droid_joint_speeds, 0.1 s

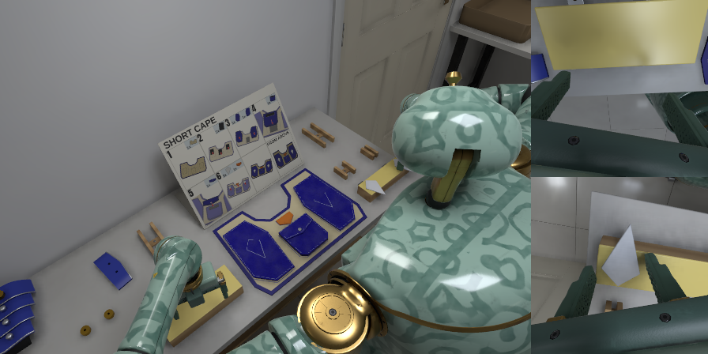R joints 87 85 -96 120 106 -89 39, 372 -411 860, 0 0 -100, -39 92 0, 58. L joints 100 81 -98 128 117 -101 62, 371 358 915, -1 0 -100, -27 -96 0, 110. Torso joints 284. Base. Camera -51 420 1746, 56 -38 -74, -63 -78 -8

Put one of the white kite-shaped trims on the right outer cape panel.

[-0.03, -0.03, -0.02, -0.03, -0.05, 0.05, -0.01, 0.47, 0.00, 0.00, 0.00, 0.00, 0.00, 0.00, 0.00, 0.00, 0.000, 0.000, 0.000, 0.00]
